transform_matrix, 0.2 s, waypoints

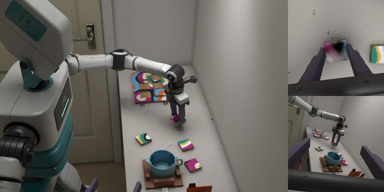R 372 -305 309, 21 97 -7, 96 -19 21, 128. L 565 296 58, 9 6 -99, 55 -83 0, 53. Base. Camera 514 -994 1192, -6 78 -62, 100 7 -1
right matrix: -0.188 0.959 0.212 0.372 0.110 -0.194 0.975 -0.305 0.976 0.207 -0.069 0.309; gripper: 0.128
left matrix: 0.830 0.551 0.092 0.565 0.548 -0.835 0.058 0.296 0.109 0.002 -0.994 0.058; gripper: 0.053
base: 0.000 0.000 0.000

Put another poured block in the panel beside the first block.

right matrix: -0.188 0.959 0.212 0.372 0.111 -0.194 0.975 -0.305 0.976 0.207 -0.070 0.309
left matrix: 0.907 0.411 0.094 0.550 0.409 -0.912 0.042 0.320 0.103 0.001 -0.995 0.066; gripper: 0.043
